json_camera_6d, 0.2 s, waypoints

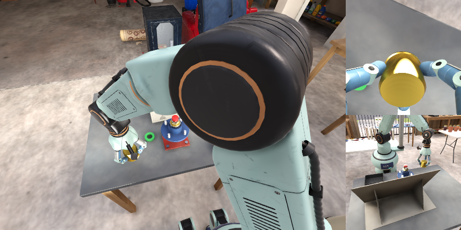R -167 143 598, 1 64 77, -100 7 -5, 47, tips 0 -34 146, 27 16 146, -25 15 146. Base. Camera 650, 0 -64 -77
{"arm": {"position": [-0.167, 0.143, 0.598], "rotation": [0.081, 0.768, -0.635, -0.997, 0.068, -0.046], "gripper": 0.047, "thumb": [0.000, -0.034, 0.146], "index": [0.027, 0.016, 0.146], "middle": [-0.025, 0.015, 0.146]}, "base": [0.000, 0.000, 0.000]}

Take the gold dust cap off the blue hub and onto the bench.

{"arm": {"position": [-0.166, 0.164, 0.626], "rotation": [0.081, 0.768, -0.635, -0.997, 0.063, -0.051], "gripper": 0.032, "thumb": [0.000, 0.002, 0.128], "index": [-0.014, -0.009, 0.117], "middle": [0.015, -0.009, 0.116]}, "base": [0.000, 0.000, 0.000]}
